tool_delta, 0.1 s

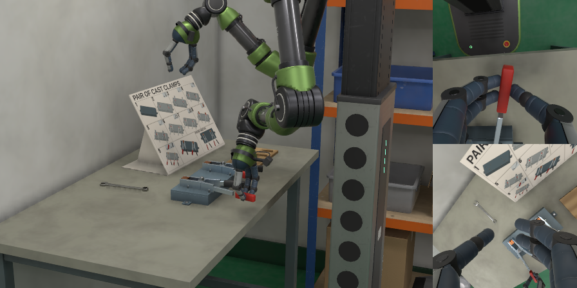R -125 381 2192, -26 97 1, 87 23 44, 27, tips 0 -23 146, 12 22 146, -12 21 146. L 85 696 1872, 3 100 5, -55 6 -83, 8, tips 0 13 144, 12 -12 147, -12 -13 146. Base. Camera 1549, 0 28 96, 100 0 0

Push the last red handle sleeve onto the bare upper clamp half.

R500500500500500500499t500500500i500500500m500499500 L495500500499501501492t500480491i500517492m500516494 B500500500
